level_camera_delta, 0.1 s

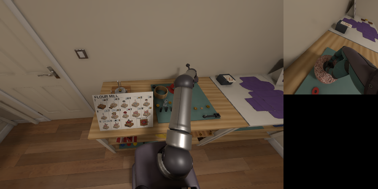R 502 665 751, -7 93 37, 98 0 19, 7, tips 15 32 124, 15 62 126, 7 45 62, -10 43 56, -22 42 51. Base. Camera 758, 0 76 65, 100 0 0

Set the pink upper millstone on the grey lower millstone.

R445456488500486500493t506540479i509459475m500500500r500500500l501499501 B500500500
